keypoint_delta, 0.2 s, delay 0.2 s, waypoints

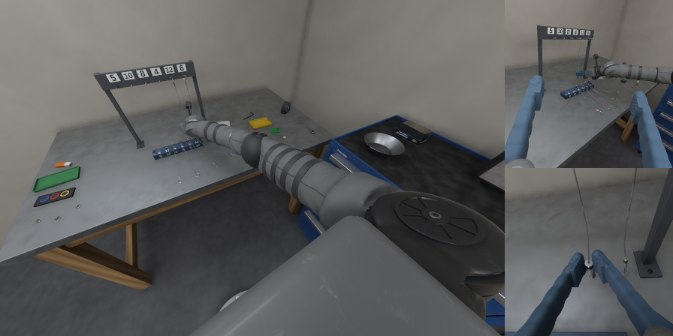R -344 499 777, -48 45 76, 85 0 53, 10. L -531 244 169, 34 9 93, 94 0 -35, 124. Camera 566, 0 73 68, 100 0 0

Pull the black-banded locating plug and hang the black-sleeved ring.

R500500500486500491514500508 L500501500
